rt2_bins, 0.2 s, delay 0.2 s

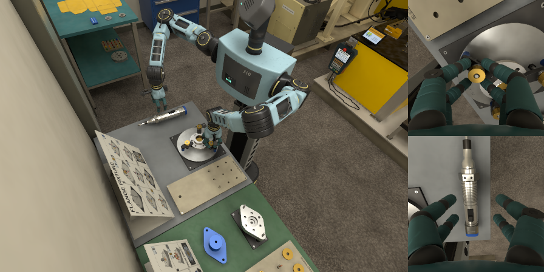R 317 -349 100, 0 0 -100, -36 -93 0, 59, tips 19 -38 131, 19 38 131, -19 37 131, -19 -38 131. L 279 12 63, 0 0 -100, 75 -66 0, 14, tips 19 15 131, 19 -15 131, -19 -15 131, -19 15 131. Base. Camera 845 428 1079, -45 -38 -81, -69 72 5

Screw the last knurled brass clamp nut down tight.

0 128 128 128 128 128 128 120 128 128 128 128 128 128 128 128 128 128 128 128 128 128 128 128 127 212 223 128 128 128 128 128 128 128 128 128 128 128 128 128 128 128
